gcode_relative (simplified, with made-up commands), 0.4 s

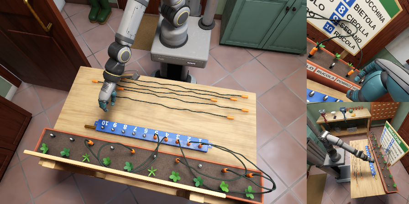R 531 -182 207, 24 -4 -97, 90 -36 24, 12, tips 13 22 104, 13 57 105, 5 37 63. Base. Camera 780 77 892, -40 -12 -91, -20 98 -4

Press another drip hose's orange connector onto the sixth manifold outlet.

G91 G1 X-51.1 Y-52.5 Z-29.2 A-13.0 B8.1 C5.4 S12.3
